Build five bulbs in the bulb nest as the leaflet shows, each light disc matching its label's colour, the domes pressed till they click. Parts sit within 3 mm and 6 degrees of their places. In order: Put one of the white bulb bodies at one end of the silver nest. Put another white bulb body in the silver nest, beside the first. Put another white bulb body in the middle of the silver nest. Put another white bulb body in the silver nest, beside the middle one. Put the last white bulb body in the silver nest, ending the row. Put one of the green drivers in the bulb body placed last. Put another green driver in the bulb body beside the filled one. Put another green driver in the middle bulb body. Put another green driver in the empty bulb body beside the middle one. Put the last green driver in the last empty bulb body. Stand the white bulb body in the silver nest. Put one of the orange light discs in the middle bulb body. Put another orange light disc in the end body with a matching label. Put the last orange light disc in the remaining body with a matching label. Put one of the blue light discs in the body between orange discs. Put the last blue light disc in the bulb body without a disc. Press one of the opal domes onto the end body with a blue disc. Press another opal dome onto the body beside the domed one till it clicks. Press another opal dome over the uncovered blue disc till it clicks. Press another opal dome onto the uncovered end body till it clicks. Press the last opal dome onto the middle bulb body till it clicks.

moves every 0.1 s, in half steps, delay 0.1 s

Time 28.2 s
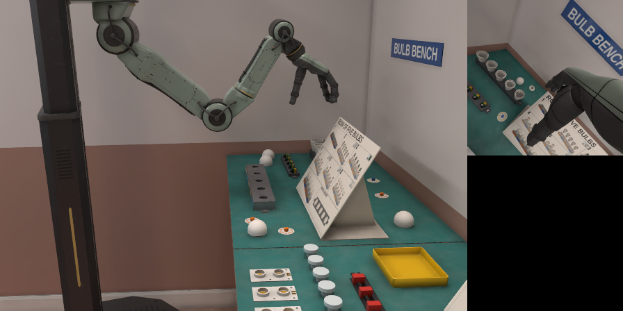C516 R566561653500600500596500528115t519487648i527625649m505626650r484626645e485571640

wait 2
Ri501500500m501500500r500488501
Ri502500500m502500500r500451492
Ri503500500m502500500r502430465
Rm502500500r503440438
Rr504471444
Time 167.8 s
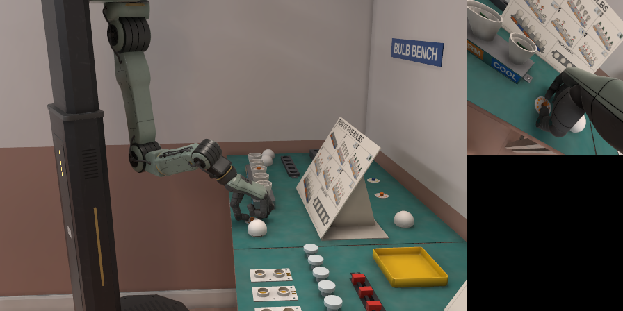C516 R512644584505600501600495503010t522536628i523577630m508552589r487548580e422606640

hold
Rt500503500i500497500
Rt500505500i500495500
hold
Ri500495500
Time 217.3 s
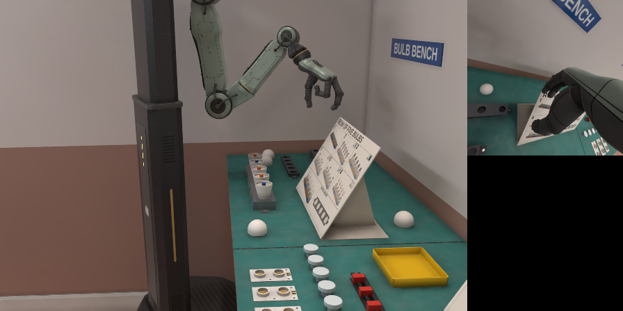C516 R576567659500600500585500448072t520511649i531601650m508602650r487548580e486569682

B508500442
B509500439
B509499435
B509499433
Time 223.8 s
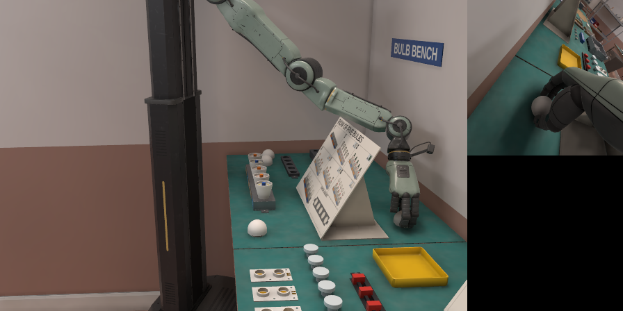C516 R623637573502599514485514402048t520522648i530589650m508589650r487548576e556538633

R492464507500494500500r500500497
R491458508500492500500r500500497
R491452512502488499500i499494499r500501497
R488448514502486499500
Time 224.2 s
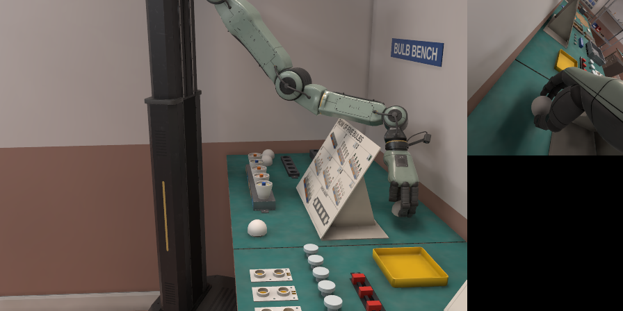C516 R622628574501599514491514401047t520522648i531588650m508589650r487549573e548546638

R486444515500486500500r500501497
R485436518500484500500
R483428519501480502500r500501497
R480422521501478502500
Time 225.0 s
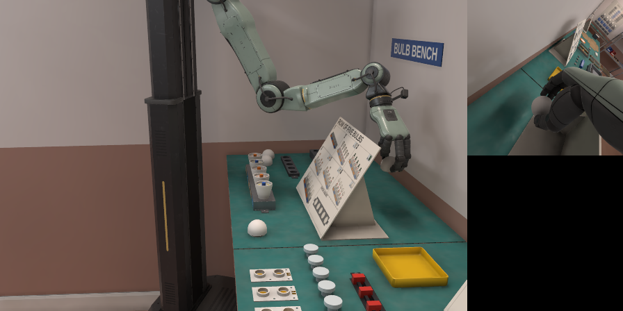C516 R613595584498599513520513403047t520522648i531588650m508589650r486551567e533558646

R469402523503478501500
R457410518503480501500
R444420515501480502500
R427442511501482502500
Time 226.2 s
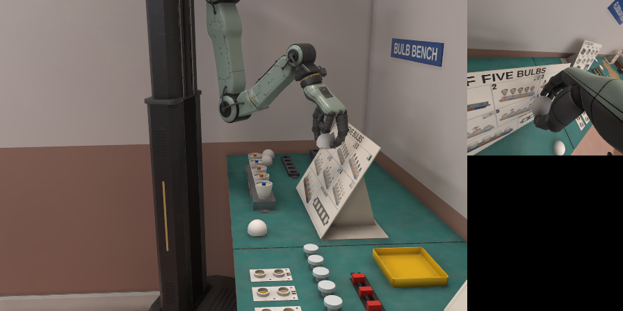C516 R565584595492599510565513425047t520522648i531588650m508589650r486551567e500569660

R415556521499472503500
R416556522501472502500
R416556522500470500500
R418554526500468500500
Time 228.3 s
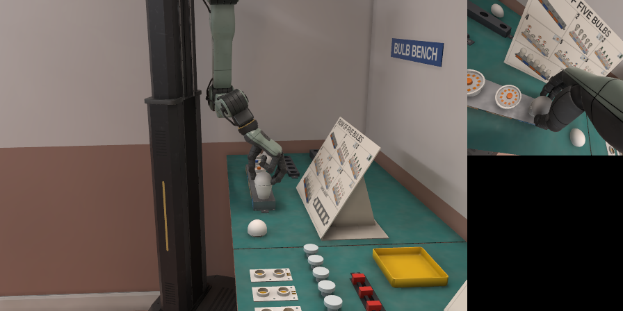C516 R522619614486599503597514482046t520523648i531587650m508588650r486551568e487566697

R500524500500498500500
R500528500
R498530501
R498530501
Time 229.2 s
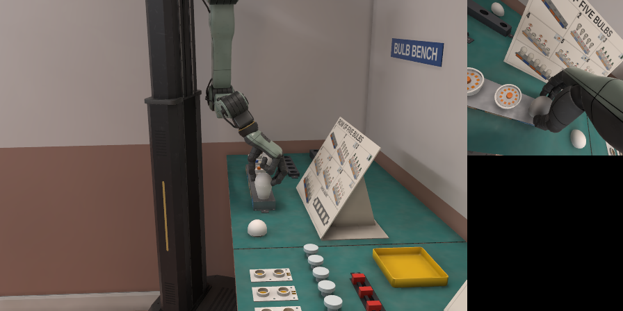C516 R522620614487599502598513482046t521521648i532586650m508586649r486551567e487566697

R498500501
R498496501
R498494501
Rt501531493
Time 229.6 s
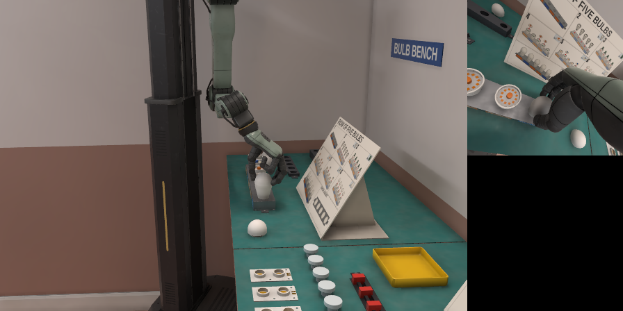C516 R522619614487599503598513483046t521522649i532586650m508587650r486551567e487566697

hold
Rt501529494i498486497m500486496
Rt502528494i498487497
Rt502526494i498488497m499487496
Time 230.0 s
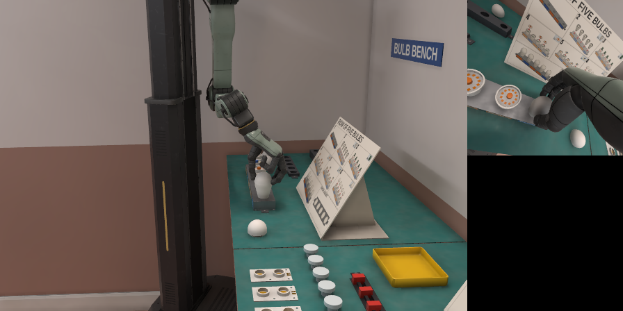C516 R522619614487599503598513483046t520522649i532586650m508587650r486551567e487566697

R500502500m499487496
R500504500t502525494
R500506500t502526494
Rt502521496i499490498m500489497
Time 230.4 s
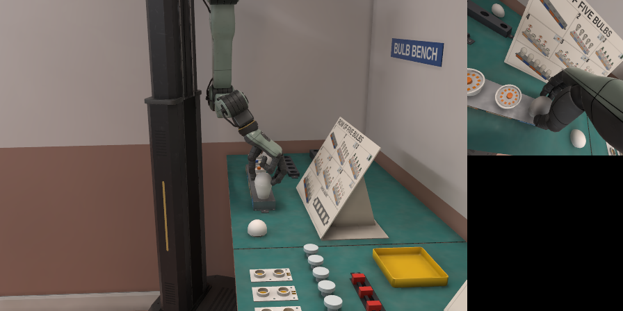C516 R522619614487599503598514483046t520522649i531586650m508587650r486551567e487566697

R498504501t501507499i500497499m500497499
Rt499500500i500501500m500501500
Rt499500500
Rt499500500i500501500m500501500
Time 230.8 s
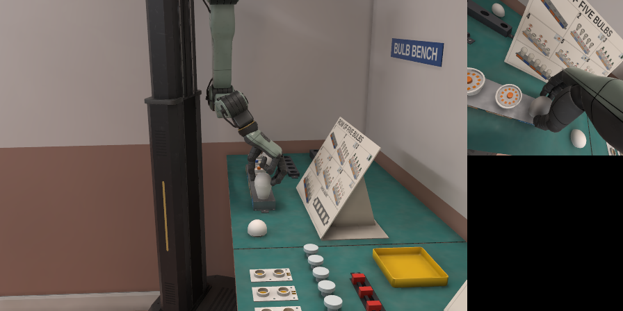C516 R522619614487599502598513483048t521520649i532587650m508588649r486551567e487566697

Ri500501500m500501500
Rt500498500i500503500m500503500
Rt500495499i499508500m500507500r500499504
Rt500492499i499510500m500510500r500499506
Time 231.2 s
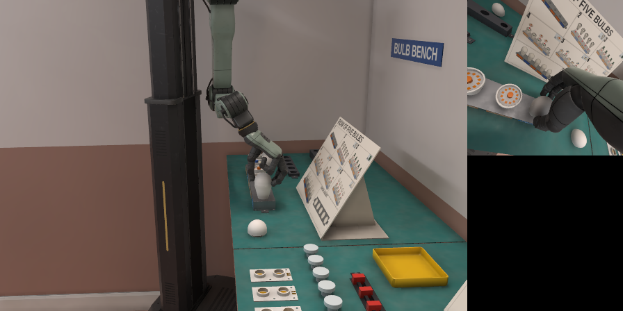C516 R522620614487599503598514483053t520518649i532590650m508591650r486551567e487566697

Rt500495500m500507500r501499506
Rt500498500i500503500r501499507
Rr500499506
Rt500501500r500499505
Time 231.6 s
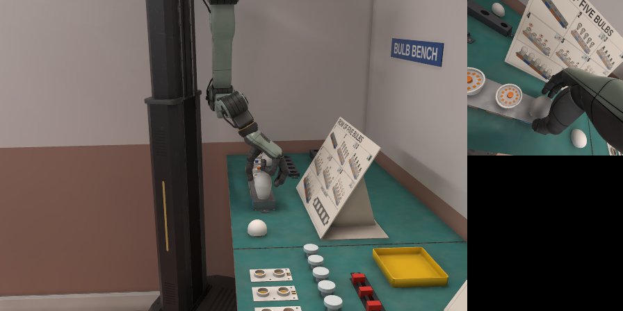C516 R522620614487599503598514483067t520513648i531598650m508599650r487549576e487566697

Rm501500500r500499503
hold
hold
R500478500t500497500i500503500m500503500
R499456498
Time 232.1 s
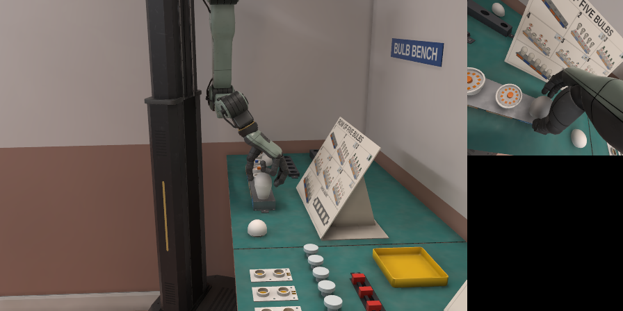C516 R522620614487599503598514483066t520513648i531598650m509599650r487548580e487566697

R494448490500502500500i500503500
R483452475500506500500
R464474447499510498500
R445500423499514498500
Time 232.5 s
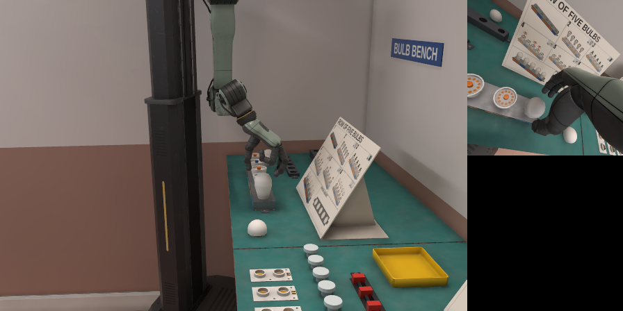C516 R520609611487599502597513480072t520511648i531601650m508602649r487548580e489567694

R436512412498518497500
R435512411498520497500
R436512412499522498500
R436512412499522498500
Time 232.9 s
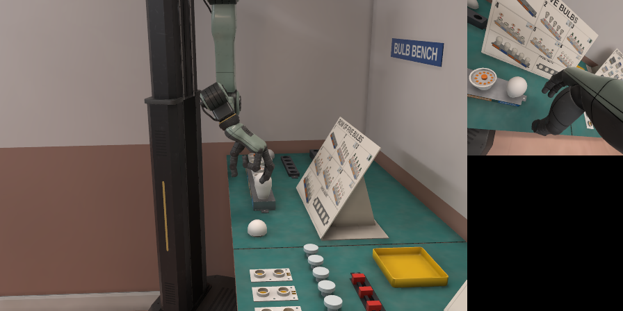C516 R507610593491600503594510468072t520511648i531601650m508602649r487548580e492569680

R436512412496522498500
R435512411496522498500
R436512412496522498500
R436512412496522498500
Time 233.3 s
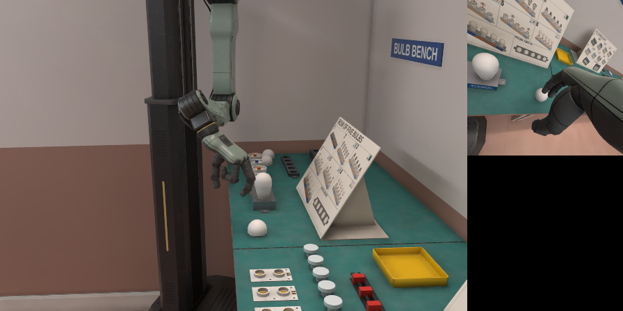C516 R493613574494600503588507453072t520511648i531601650m508602649r487548580e489569664

R436512412496520498500
R441514417497516499500
R456522438496512500500
R474528464497508502500
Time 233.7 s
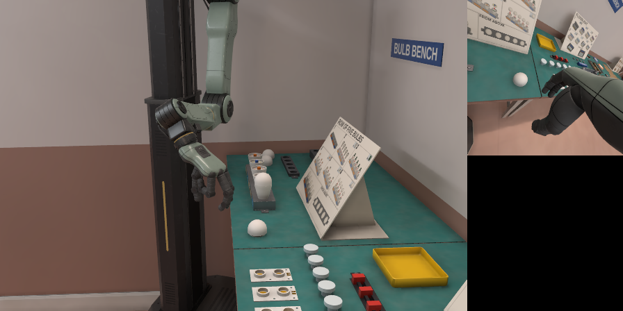C516 R480616555497600503580504440072t520511648i531601650m508602649r487548580e483567648

R492520486
hold
hold
hold
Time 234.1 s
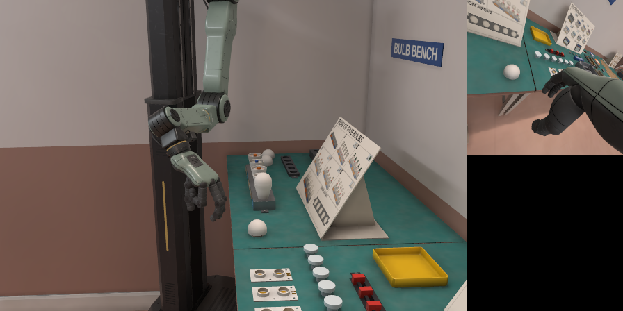C516 R476620550497600502578504437072t520511648i531601650m508602649r487548580e481566644

hold
B498500503
B496500510
B493500519
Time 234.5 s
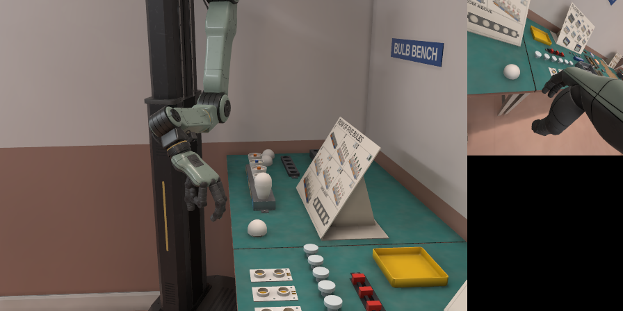C516 R476620550496600502578504438072t520511648i531601650m508602649r487548580e481566645

B489500527
R500500500 B486500534
R500500500 B484499541
B482499547
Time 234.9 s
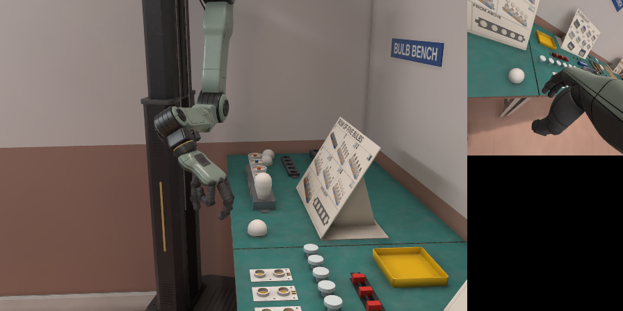C516 R482620552496600501583504444072t520511648i531601650m508602649r487548580e479566647

R503500501 B479499551
B477499556
B476499560
B475498563
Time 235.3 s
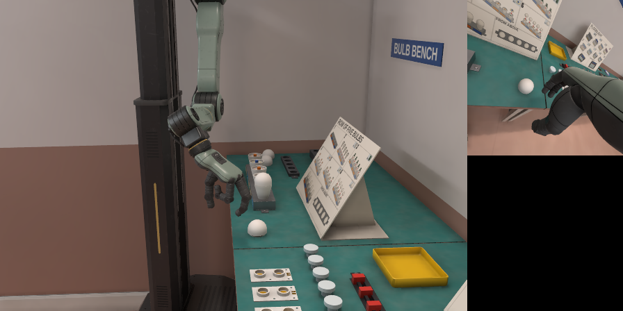C516 R493620558496600501590504457072t520511648i531601650m508602649r487548580e475566651

B473498566
B473498565
B473498564
B474498565
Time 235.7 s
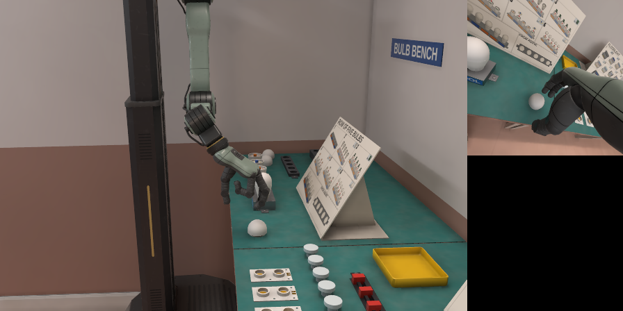C516 R505620567496600500597504476072t520511648i531601650m508602649r487548580e469566655

B474498564
B475498560
B476499557
B478499553
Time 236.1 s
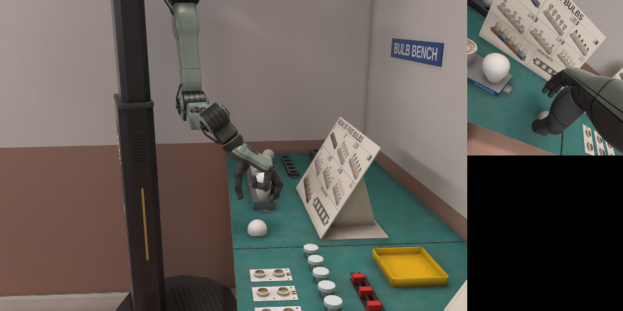C516 R514620578496600499600504496072t520511648i531601650m508602649r487548580e462566657

B480499549
B483499544
R500500500 B485499537
B488499530
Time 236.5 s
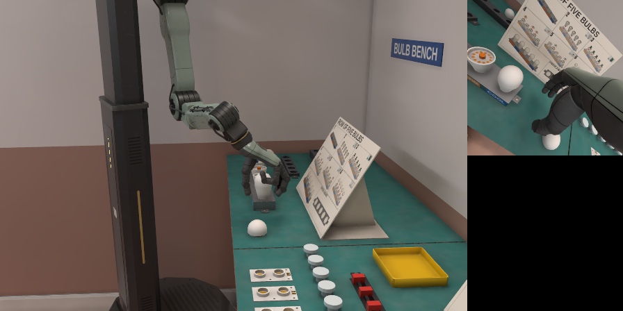C516 R520620588496600498599504511072t520511648i531601650m508602649r487548580e457566658

B491499523
B494499516
R501500498 B497499508
hold
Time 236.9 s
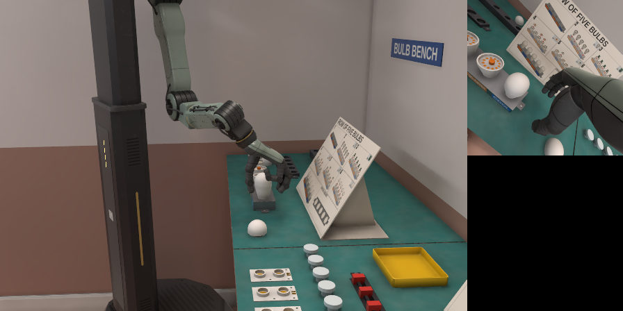C516 R522620593497600498598504519072t520511648i531601650m508602649r487548580e454566658

R500500500
hold
hold
R498500495 B500500500
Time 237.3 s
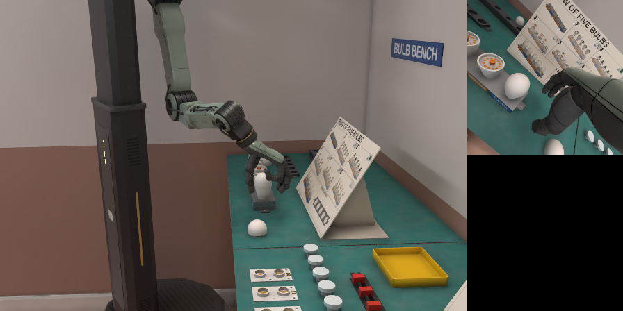C516 R522620593497600498598504519072t520511648i531601650m508602649r487548580e454566658

R493502477500502500500
R487504451501506498500
R479508425501510498500
R474508409501514498500
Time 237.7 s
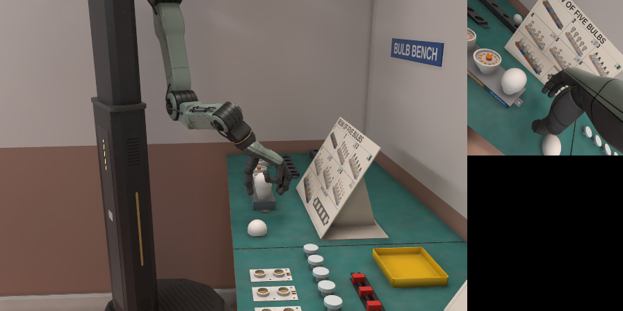C516 R521620588497600499599503517072t520511648i531601650m508602649r487548580e454565655

R472508402501516496500
R472510408501516496500
R480518434499512497500
R489526465498506499500
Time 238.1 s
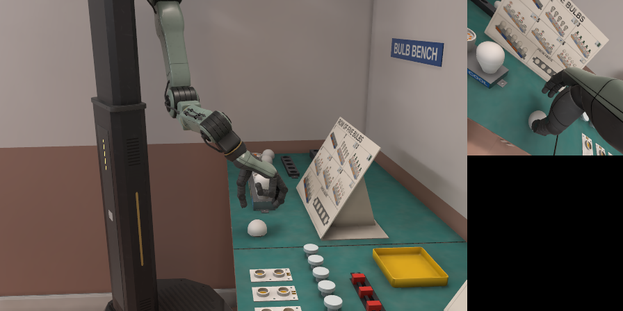C516 R515622567500600501600500506072t520511648i531601650m508602649r487548580e456560640

R496518486
hold
hold
hold
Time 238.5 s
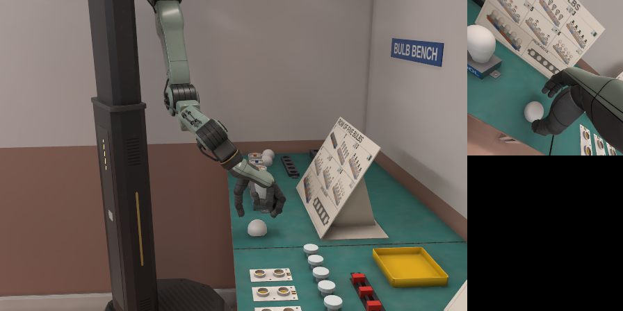C516 R514626562500600500600500503072t520511648i531601650m508602649r487548580e456558636

R500518500
R500538500
R499546502
R500544500t500503500i500498500m500498500
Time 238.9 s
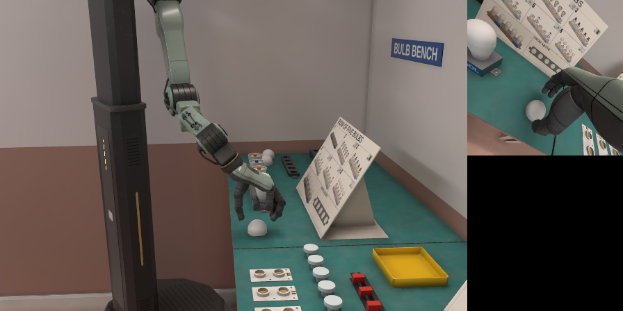C516 R514630562500600500600500503072t520511648i531601650m508602649r487548580e456558636

R500534500t500507500i500494500m500495500
R499520502t500510500i500491500m500492500
R499510502t500511500i500489500m500490500
Rt500511500i500489500m500489500
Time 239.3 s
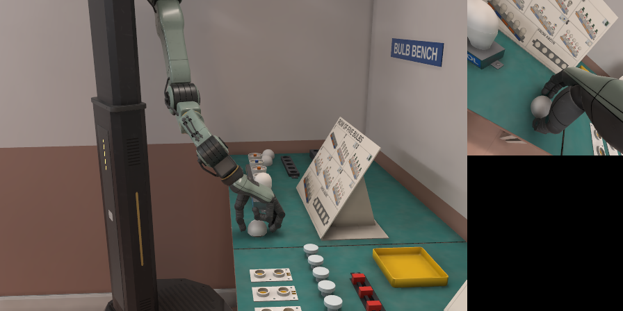C516 R514638562500600500600500503061t520516648i531596650m508597650r487548580e457557634

Rt499500500i500499500m499500500
Rt500504500i499499500m500500499r500500498
Rt501509499i499498500m500498499r500500496
Rt501511498i499495499m500496499
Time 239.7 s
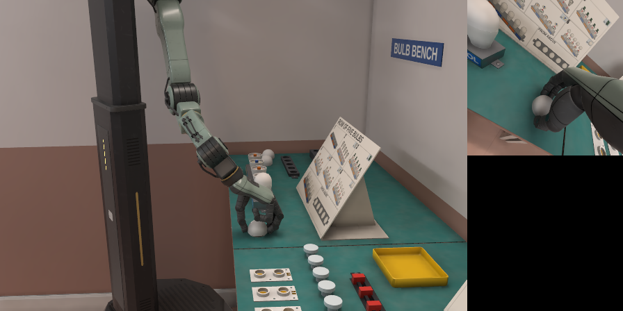C516 R514638562500600500600500503052t519521649i531591650m508592650r487548579e457557634

R500494500t501512498i500492499m500493499r500500496
R500474500m500493499r500500497
R501450503r500500497
R500428513t501512498r500501497
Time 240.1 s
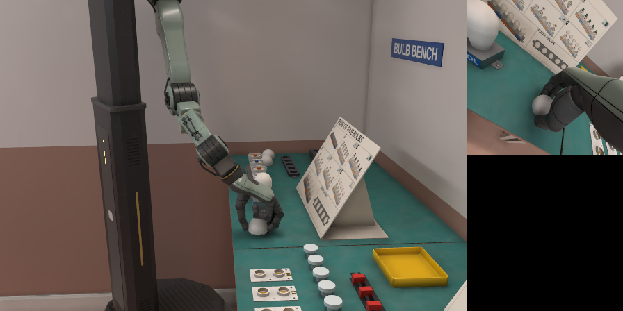C516 R514636562500600500600500503048t520523648i531590650m508591649r487548574e457557635

R502414524r500501497
R505416540
R506424557r500501497
R506438574
